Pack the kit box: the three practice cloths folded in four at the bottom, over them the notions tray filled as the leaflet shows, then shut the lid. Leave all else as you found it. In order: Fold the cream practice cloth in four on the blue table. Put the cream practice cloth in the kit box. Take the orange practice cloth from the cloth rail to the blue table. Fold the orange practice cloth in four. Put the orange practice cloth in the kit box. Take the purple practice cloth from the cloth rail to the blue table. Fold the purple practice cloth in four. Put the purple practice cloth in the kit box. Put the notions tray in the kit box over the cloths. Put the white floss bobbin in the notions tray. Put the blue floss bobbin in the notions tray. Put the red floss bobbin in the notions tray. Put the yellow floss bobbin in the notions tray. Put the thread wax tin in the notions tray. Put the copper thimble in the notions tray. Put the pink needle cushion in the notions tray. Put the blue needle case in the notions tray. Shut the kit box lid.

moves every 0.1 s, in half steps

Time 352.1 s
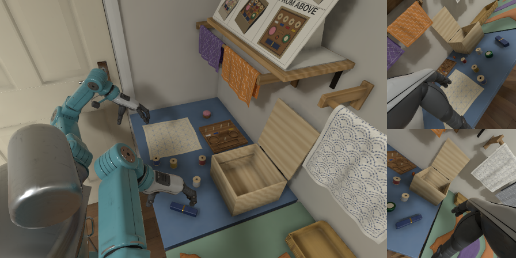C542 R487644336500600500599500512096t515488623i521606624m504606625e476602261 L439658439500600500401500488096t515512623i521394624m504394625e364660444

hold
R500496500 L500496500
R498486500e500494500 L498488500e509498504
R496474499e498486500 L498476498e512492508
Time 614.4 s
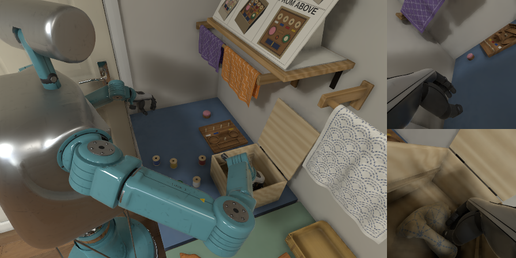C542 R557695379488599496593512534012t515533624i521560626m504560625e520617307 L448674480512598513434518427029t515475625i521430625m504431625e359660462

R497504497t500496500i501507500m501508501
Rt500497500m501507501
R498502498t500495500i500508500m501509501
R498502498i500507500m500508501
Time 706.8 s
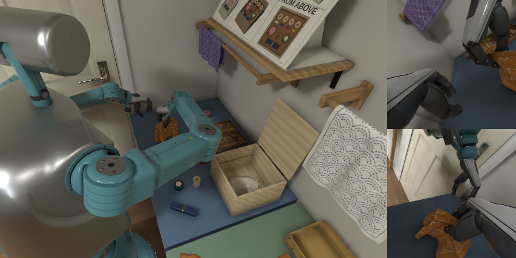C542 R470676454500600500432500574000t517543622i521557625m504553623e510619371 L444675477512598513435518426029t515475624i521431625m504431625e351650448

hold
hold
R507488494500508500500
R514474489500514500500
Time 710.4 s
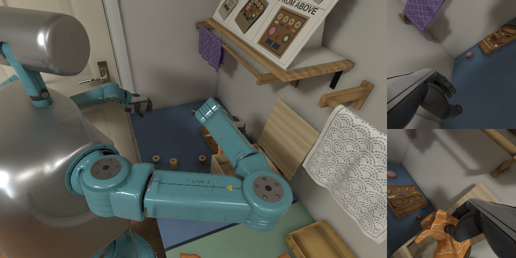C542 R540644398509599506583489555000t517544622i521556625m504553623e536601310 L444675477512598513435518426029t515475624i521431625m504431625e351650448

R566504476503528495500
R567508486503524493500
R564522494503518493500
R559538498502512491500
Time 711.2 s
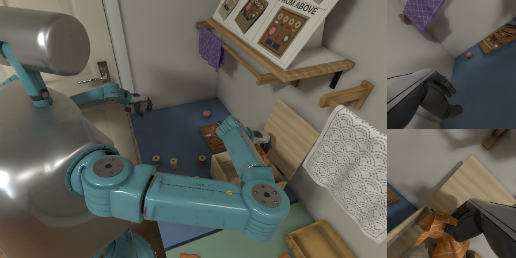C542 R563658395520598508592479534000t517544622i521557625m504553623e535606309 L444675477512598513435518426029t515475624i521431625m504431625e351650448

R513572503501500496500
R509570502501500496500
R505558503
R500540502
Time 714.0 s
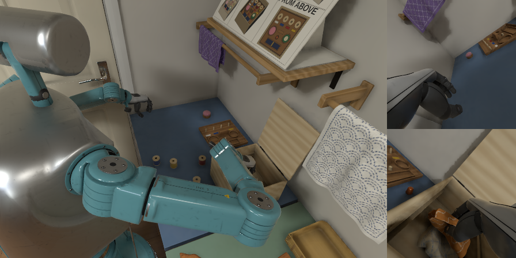C542 R551685390501600501594499535000t517544622i521557625m504553623e534615311 L444675477512598513435518426029t515475624i521431625m504431625e351650448

R485516495494500511500
R487516495496500511500
R487516495497500513500
R489516496497500513500
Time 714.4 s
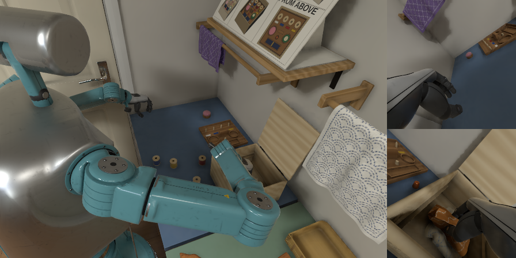C542 R548689389493600498594508535000t517544622i521557625m504553623e534616311 L444675477512598513435518426029t515475624i521431625m504431625e351650448

R493514497496500509500
R496510499497500507500
hold
hold
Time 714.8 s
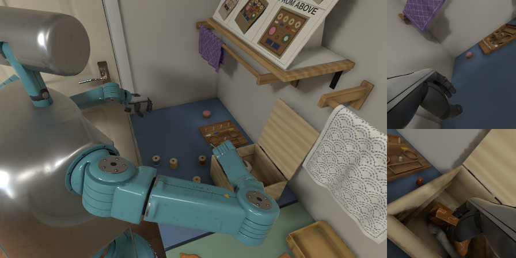C542 R546691388487599496593513535000t517544622i521557625m504553623e534616312 L444675477512598513435518426029t515475624i521431625m504431625e351650448

hold
hold
R500502498497500503500t503528485i499478489m501493496
R500502498493500508500t501514494i499487495m501498499
R498500498492500512500t499493501i501503499m501509501
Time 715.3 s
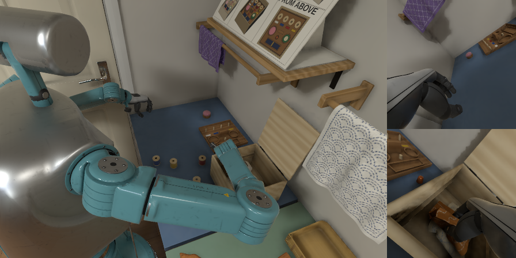C542 R546691388484598493592518534000t516543622i520557625m504554624e534616312 L444675477512598513435518426029t515475624i521431625m504431625e351650448

R496496499493500516500t499491502i501502500m500506502
R496494499494500518500t499484502i501508500m500510501
R494494499494500518500t499491502i500504501m500504501
R493496497494500518500t500491500i500507500m500507500e504488507
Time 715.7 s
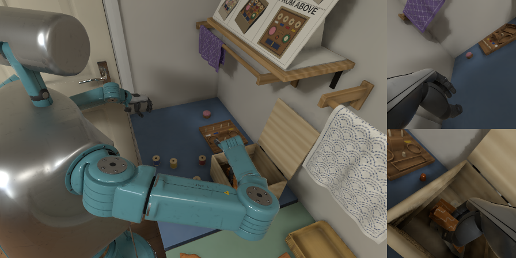C542 R544690387471595489589531533018t515530625i521563625m504563625e534615314 L444675477512598513435518426029t515475624i521431625m504431625e351650448

R493496497494500518500t500498500i500502500m500502500
R493494497494500518500t500494500i500507500m500506500
R489494496494500518500t500498500i500503500m500502500
R491492498495500515500t500497500i500503500m500503500
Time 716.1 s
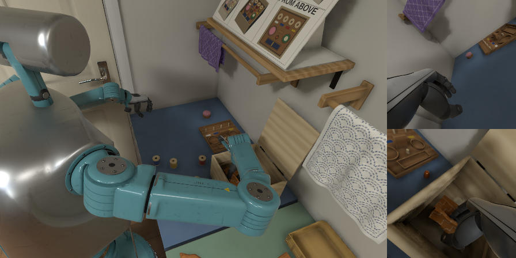C542 R542689386460590484585543531028t515526624i521569625m504568625e535614315 L444675477512598513435518426029t515475624i521431625m504431625e351650448

R496486499496500511500m500501500
R498478498497500507500
R498472500
R500468500501500496500
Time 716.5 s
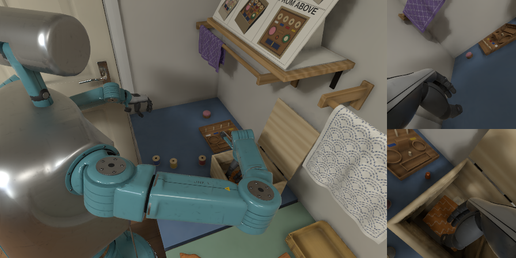C542 R541684386456588483583547531030t515524624i521569625m504569625e535612316 L444675477512598513435518426029t515475624i521431625m504431625e351650448

R500466500502500491500
R504466501504500489500
R505468503504500489500
R507468505504500489500
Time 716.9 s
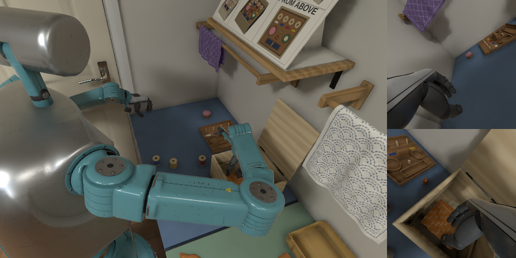C542 R542677387463592486586539532030t515524624i521569625m504569625e535610313 L444675477512598513435518426029t515475624i521431625m504431625e351650448

R507468505504500489500
R507470505504500489500
R507470505506500489500
R507468505504500489500
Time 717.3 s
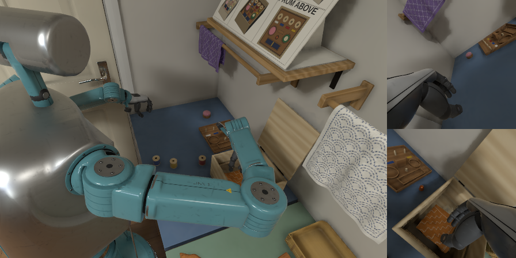C542 R544670388471595489589531533030t515524624i521569625m504569625e536607312 L444675477512598513435518426029t515475624i521431625m504431625e351650448

R505468505504500489500
R504468507504500489500
R506468507504500491500
R506470507504500491500e502482498
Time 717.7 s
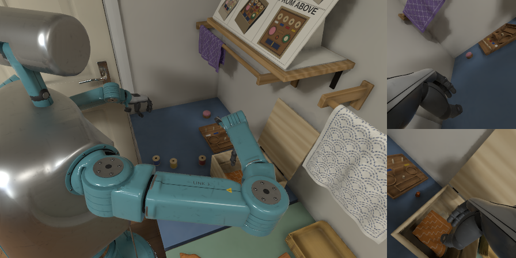C542 R546664390478597492591523534030t515524624i521569625m504569625e536605311 L444675477512598513435518426029t515475624i521431625m504431625e351650448

R504472507504500491500
R504476507502500491500
R503484503501500494500
R500492502
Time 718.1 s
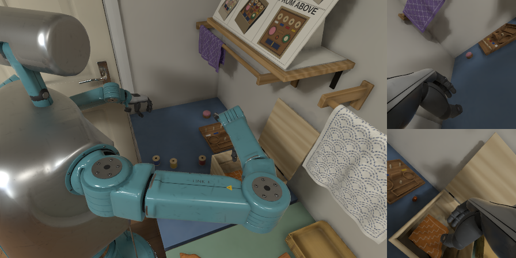C542 R546659391484598493592518534030t515524624i521569625m504569625e536603312 L444675477512598513435518426029t515475624i521431625m504431625e351650448

hold
hold
hold
B503499504
B511494513
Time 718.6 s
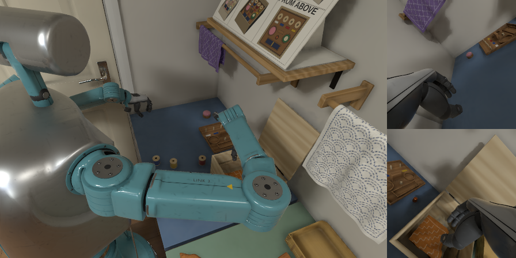C542 R547659392484598493592517535030t515524624i521569625m504569625e537603313 L443675477512598514435518426029t515475624i521431625m504431625e351650448

R502500502 B518491520
B516491518
hold
hold
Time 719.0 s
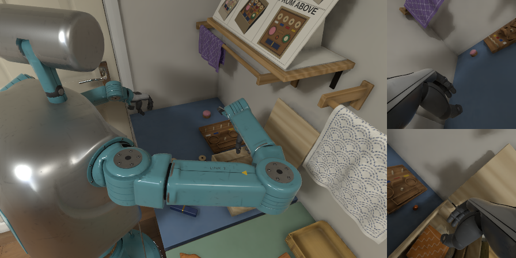C542 R551659400484598492591518538030t515524624i521569625m504569625e544603321 L444675481511598514438518423029t515475624i521431625m504431625e352650448

hold
hold
hold
hold
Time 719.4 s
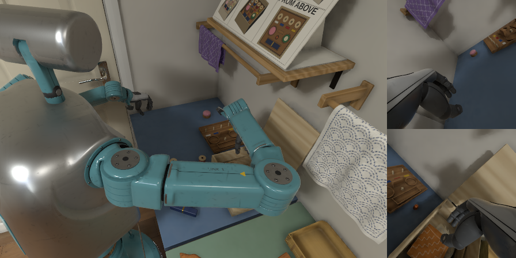C542 R550659400484598492591518538030t515524624i521569625m504569625e544603321 L444675481511598514438518423029t515475624i521431625m504431625e352650448

hold
hold
R489496504503498495500 L515492501503500497500t500501500
R474490512506498489500 L531482504507502494500i500499500m500499500
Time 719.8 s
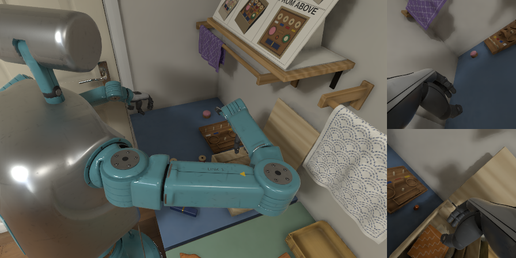C542 R549659401487599494591515539030t515524624i521569625m504569625e544603321 L446674481512598516438520424029t515475624i521431625m504431625e353650448

R461482519509498484500 L546472505510504490500
R452478523510496479500t500499500i500501500m500501500 L557464506514504487500
R448474525511494477500 L560460505516504486500
R449474527513494475500 L561458507516504486500t500501500
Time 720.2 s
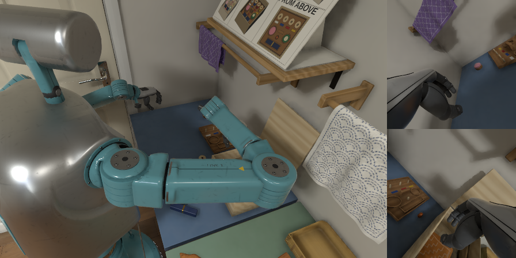C542 R540654406502600501590497543031t515524624i521570625m504570625e544603325 L458666483521595524438532428030t515476624i521430625m504430625e362652448

R451472529513496475500 L559456508516506486500
R451468531513496475500e495494552 L559454508516506486500i500499500m500499500
R452466533513494475500e492490557 L555452507515504485500
R454466532513494475500t500499500i500501500m500501500 L553450507515504485500t500501500
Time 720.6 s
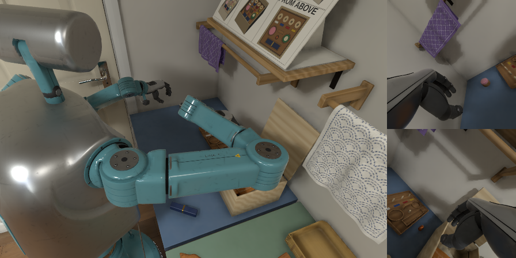C542 R530647413521597512586476545032t515524624i521570625m504570625e543602336 L470656484532589533440546434032t515476624i521429625m504429625e371653449

R456464534513494475500 L548450506517506484500
R460464535513496475500 L544450507517506484500
R463462539513496475500 L541448508517506484500
R467460538513494475500 L537446509516504486500
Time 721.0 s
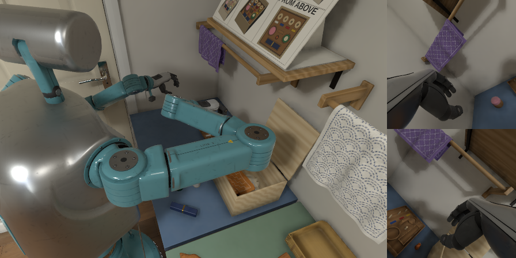C542 R522639421537590522579457544033t515523624i521571625m504571625e539601348 L480645486542580542443560443033t515477624i521429625m504429625e378652450

R470458539513494475500e477480556 L535442509516504486500e525488511
R470454543515496474500e473472557 L531440510515502485500e523486511
R473450545515496476500e469450556 L526436515515502485500
R475448544515496476500e464428553 L521434520515502485500
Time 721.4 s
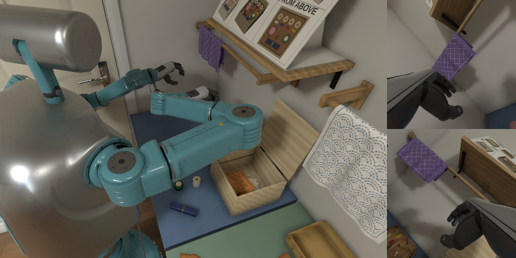C542 R517628430552579532568439541033t515523624i521571625m504571625e534595360 L486631489551570549449571451033t515477624i521429625m504429625e383649452

R477446544514496479500e459424548 L517434523513502485500
R477444544514496479500e458436542 L516436525513502485500
R479444545512498481500e459452537 L514436528514502487500
R479446545512498481500e464466532 L515438530514502487500
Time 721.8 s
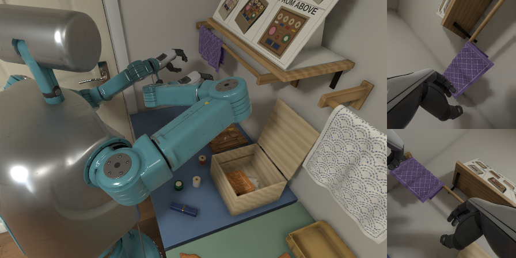C542 R513616440563567540557426536033t515523624i521571625m504571625e525581369 L490617495558560555456580459033t515477624i521429625m504429625e387645455

R481446547514496479500e467472527 L515438532513502485500
R484446548514496479500 L513440534511502485500
R488448550514496479500 L514444536512502487500
R491450553514496479500 L516444535514504487500
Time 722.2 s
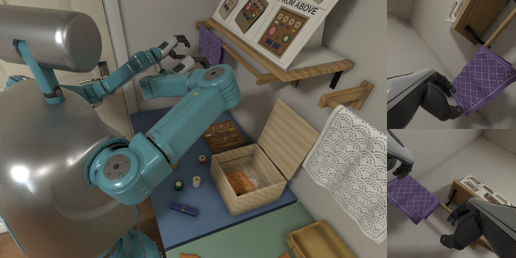C542 R510604451571552548543415529033t515523624i521571625m504571625e518576375 L493605502565549559464587467033t515477624i521429625m504429625e391641458

R498454556514496481500 L518448537513506485500
R502454557513496483500e473488518 L517452539511506485500
R511456559511496483500e473484516 L515456542511508485500
R516458558511496483500 L515458544512508487500
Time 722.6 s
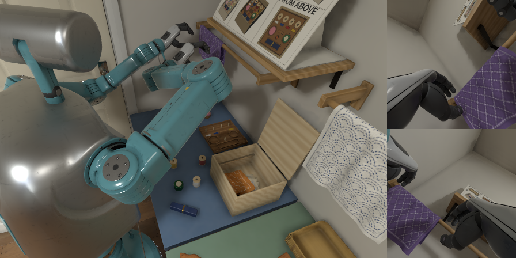C542 R512594463576538553531408522033t515523624i521571625m504571625e512574379 L497594511572537559472593476033t515477624i521429625m504429625e394636460

R521462559511496485500 L515462544512508487500
R524468556511496485500 L515468544510506488500
R522474546510498488500 L512474536508506490500
R515482532507498492500 L507482525505504493500
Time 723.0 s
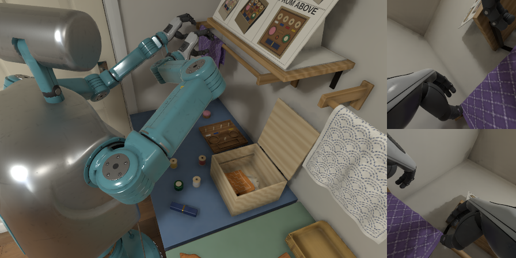C542 R516587474578527556522404516033t515523624i521571625m504571625e509575382 L500587519577527557478596484033t515477624i521429625m504429625e399631461

R508492517 L503490512
hold
L500500500502500500500
hold
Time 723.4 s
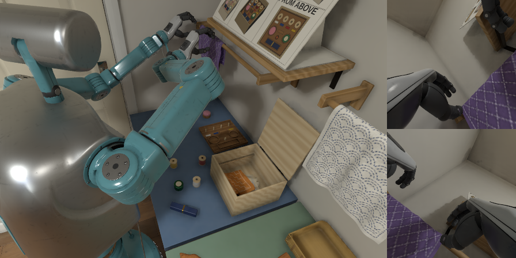C542 R517587476578526557521403515033t515523624i521571625m504571625e508576383 L501586520578526557479597485033t515477624i521429625m504429625e400630461

L500500500500500500500
R502500502 L502502502
R508502507500502500500 L506502507500502500500
R513504512 L511504512500504500500
R515506515500504500500 L516506517500506500500
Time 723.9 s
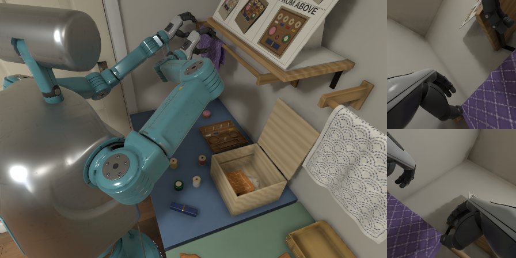C542 R518587477578526556521403515033t515523624i521571625m504571625e508577384 L502587521579526556479597485033t515477624i521429625m504429625e401628461

R520506516500506500500 L520508516500506500500
R520506518502506498500e492524512 L520508518500506500500
R520508518502506498500e494530511 L520506518500506500500
R522508518500504500500e498528509 L520508518
